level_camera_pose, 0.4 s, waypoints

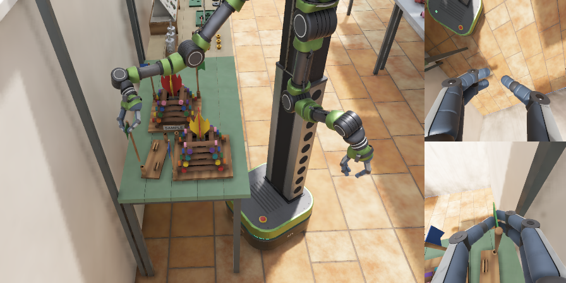R -400 1051 1140, -13 54 -83, -99 -4 13, 0, tips 0 -7 144, 12 7 146, -12 6 146. L 503 1119 930, 0 100 0, 86 0 -52, 20, tips 0 19 145, 12 -17 146, -12 -18 147. Base. Camera 2203, -3 71 71, 100 4 0
R400763535487554417401496513000t500500500i500500500m500500500 L626780482500600500586500448020t500500500i500500500m500500500 B500500500

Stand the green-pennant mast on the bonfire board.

R400762535487554417401496513000t500519489i500485493m500483491
